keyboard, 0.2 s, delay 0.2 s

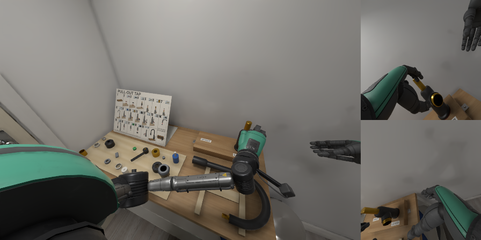R 483 369 292, -77 50 40, 61 40 69, 96, tips 15 -12 123, 21 106 124, 4 106 125, -13 107 122, -28 104 102. L 272 372 342, 33 66 67, -44 74 -51, 61, tips 15 -9 124, 24 -85 125, 6 -85 125, -10 -40 67, -22 -39 59. Base. Head 32 31. Camera 1340, -3 59 81, 100 5 0

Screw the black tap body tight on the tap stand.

L> d4 f7 s1 i3 e6 j16
